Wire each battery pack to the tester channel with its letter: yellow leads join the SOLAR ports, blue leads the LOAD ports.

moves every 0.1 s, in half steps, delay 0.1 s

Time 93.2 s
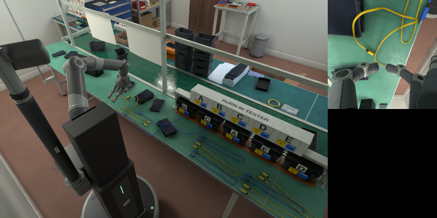C542 R409758585482598511434497425016t500479658i530625657m500519660r470623658e369648505

R475502510500462500500
R470502513502452501500
R465502514501444502500
R461504514499440502500
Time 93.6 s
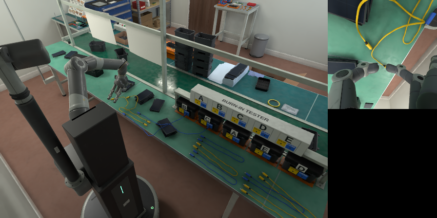C542 R403758587480598507457497410016t500479658i530625657m500519660r470623658e370650506

R460504516499440502500
R460502516499440502500
R463502515499442502500
R461504514501444502500
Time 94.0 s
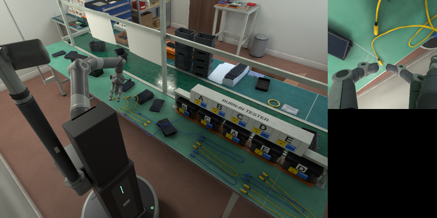C542 R395759591478597496503496400016t500479658i530625657m500519660r470623658e372655510

R465504514501452502500
R475500510499462502500
R484500506499476502500
R491500504499488502500
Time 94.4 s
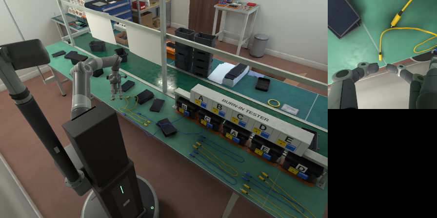C542 R387759593480597487540496408016t500479658i530625657m500519660r470623658e373661512

R496500501500494500500
hold
hold
hold
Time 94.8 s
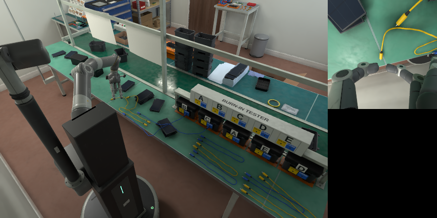C542 R386759594480597486546496411016t500479658i530625657m500519660r470623658e374662513

hold
R500520500500502500500
R501542498500504500500
R502564499500504500500
R502570501500504500500
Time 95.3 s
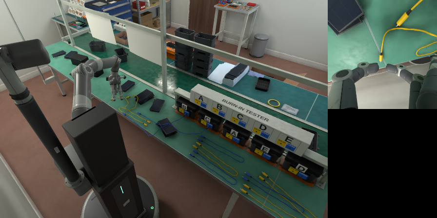C542 R386764593480597486544496410016t500479658i530625657m500519660r470623658e373664514

R502560499500504500500
R501544498
R500526500
R500516500
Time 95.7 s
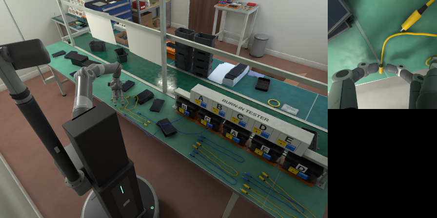C542 R387777593480597486542496409016t500479658i530625657m500519660r470623658e373672516

R500508500
hold
hold
Rt500505501m500495500
hold
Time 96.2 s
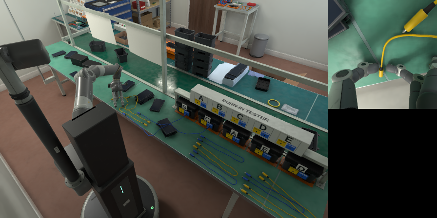C542 R387779594480597487542496409016t500479657i530625657m500519660r470623658e373673516

Rt500505501m500495500
Rt500504500m500495500
Rt500503500m500495500
Rt500503500m500495500
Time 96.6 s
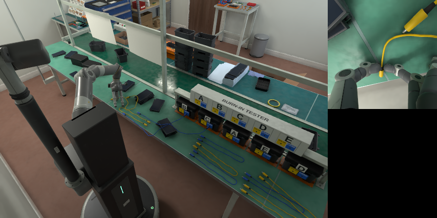C542 R386779594480597487542497409006t500484658i530625657m500513660r470623658e373673516

Rt500504500m500495500
Rt500501500m500498500
Rt500502499i500498501m500495498r500500499
Rt500503498i500495504m500494496r500498502
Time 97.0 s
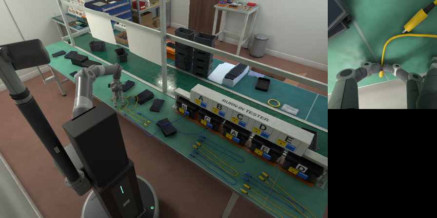C542 R387779594480597487542497409000t500486658i530625657m500509661r470623658e373673516

R501498498i500493506m500494497r500497502
R501488498r500498501
R498478499i500493505r500499501
R498470499i500493505r500501500
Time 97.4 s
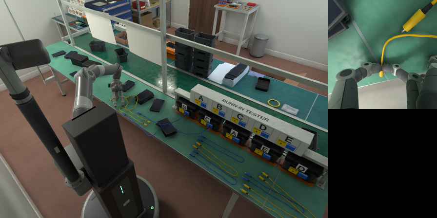C542 R387778593480597486542496409000t500486658i530619662m500509660r470616664e373672516

R500460500i500492505r500499500
R500446500i500492505r500497502
R500448500i500492505r500493505
R500466500i500494504r500492505
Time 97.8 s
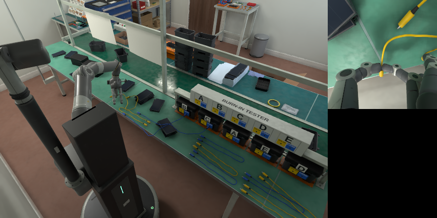C542 R386769593480597487542497409000t500486658i530609668m500509660r470614665e373667514

R502484501i500495503r500494504
Rr500496502
Ri500498501r500496502
hold
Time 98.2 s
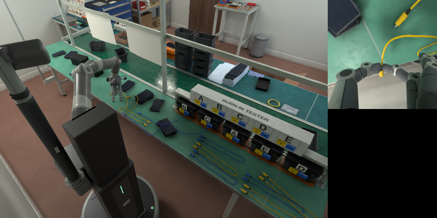C542 R387764593480597487542496409000t500486658i530603672m500509660r470607670e373664514

Rr500496502
hold
hold
R505478495500510500500
R515452491500520500500
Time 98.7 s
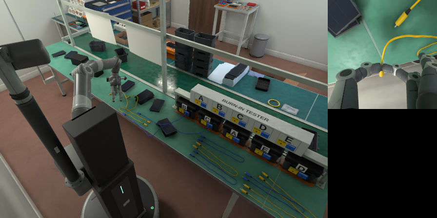C542 R387764593480597487542496409000t500486658i530602672m500509660r470602673e373664514

R524424488500530500500
R529406483500540500500i500501500r500502499
R534394482500544500500i500503499r500504498
R534390480499546502500i500504498r500505497
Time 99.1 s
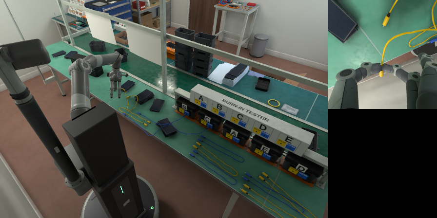C542 R391749591477597492520497402000t500486658i530603672m500509660r470602673e373652508

R539390477499548502500i500504497r500505497
R545396471498552499500i500505497r500505497
R559416458498556499500i500505497r500504497
R575438445498560501500r500503498
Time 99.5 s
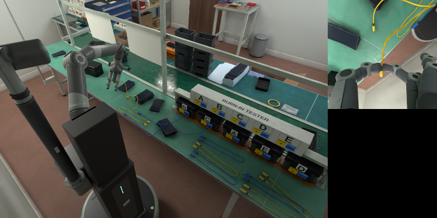C542 R400725586475597502482497402000t500486658i530608670m500509660r470608669e375635498

R585456436498562501500i500502499r500503498
R589468429496562501500
R589474429496562501500
R589476429498562501500i500502498
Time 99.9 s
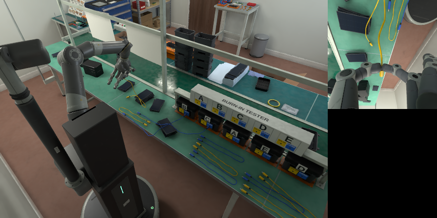C542 R419714572478597512438495422000t500486658i530612667m500509660r470611667e377623487

R589478429498562499500
R592478427498562499500
R590488427498558501500i500499500
R590498427498556501500
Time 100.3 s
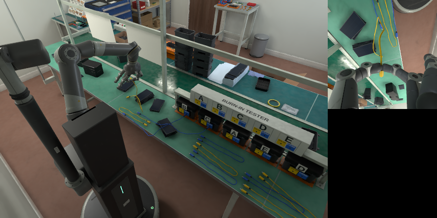C542 R439709556484597521408494460000t500486658i530614666m500509660r470612667e379616479

R587512428498552501500
R585522427498548501500e514506510
R588528426500548500500
R588530426500546500500
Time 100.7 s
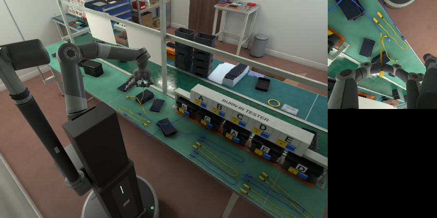C542 R459711540492597524400491500000t500486658i530612666m500509660r470612667e382615478

R586530426499546502500
R585530427499546502500
R584538433499544498500
R581552443497540495500
